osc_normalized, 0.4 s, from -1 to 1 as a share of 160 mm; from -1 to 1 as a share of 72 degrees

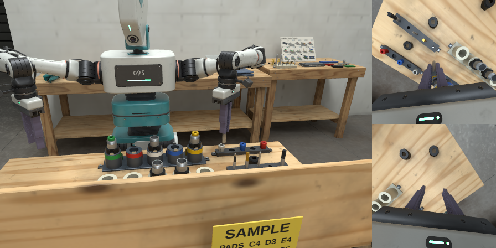R 432 -358 176, 0 0 -100, -75 -67 0, 58. L 426 317 188, 0 1 -100, 72 -70 -1, 13. Base. Camera 1347 31 611, -91 14 -39, 14 99 1

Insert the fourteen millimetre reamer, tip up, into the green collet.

[0.000, 0.000, 0.000, 0.000, 0.000, 0.000, 0.10, -0.122, -0.575, 0.032, 0.000, 0.000, 0.000, 1.00, 0.000, 0.000, 0.000]
